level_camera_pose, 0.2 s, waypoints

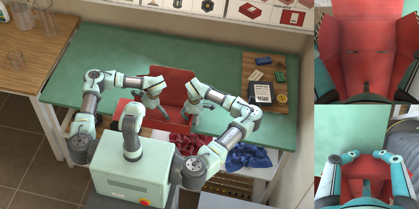R 153 1522 1098, 1 100 0, -67 1 -74, 39, tips 0 -28 148, 22 13 147, -25 14 148. L -79 1530 1150, -24 97 5, -26 -12 96, 142, tips 0 109 127, 94 -55 129, -96 -56 128. Base. Camera 1553, -1 79 62, 100 1 0
R538881525501600500433501426039t500500500i500500500m500500500 L480883537476597505474488596142t500500500i500500500m500500500 B500500500

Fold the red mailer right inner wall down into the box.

R539881525501600500433500426035t500502499i499499499m502500499 L480884537474596506475487596142t500498502m504500503
